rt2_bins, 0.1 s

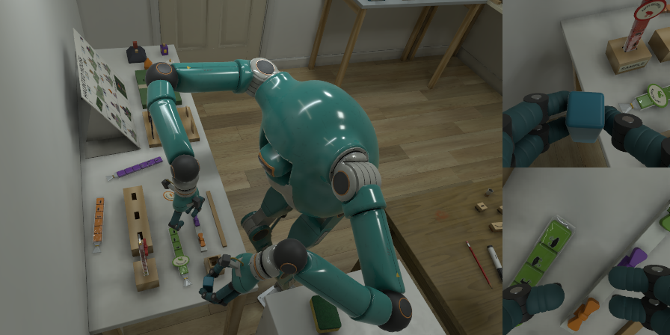R 451 8 61, 0 -1 -100, -88 -48 0, 30, tips 0 -24 129, 12 23 131, -12 23 131. L 508 271 172, 59 -38 -71, -54 -84 0, 17, tips 0 17 145, 12 -18 147, -12 -18 146. Base. Camera 714 620 1040, -42 -53 -74, -85 51 11

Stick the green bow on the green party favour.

0 125 123 128 128 128 159 193 128 128 128 128 128 128 128 128 128 128 128 128 128 128 128 249 128 128 128 128 128 128 128 128 128 128 128 128
